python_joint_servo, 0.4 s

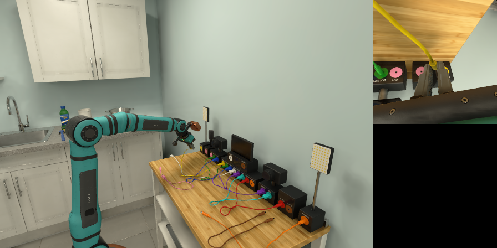R joints -7 2 103 1 41 -2, 784 96 947, 55 9 -83, -15 99 0, 11. Camera -49 -910 1482, 60 76 -27, 78 -62 -3
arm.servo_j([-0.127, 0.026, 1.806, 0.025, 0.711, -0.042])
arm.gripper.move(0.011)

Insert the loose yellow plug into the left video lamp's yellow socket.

arm.servo_j([-0.266, 0.136, 1.779, -0.666, 0.587, 0.936])
arm.gripper.move(0.000)
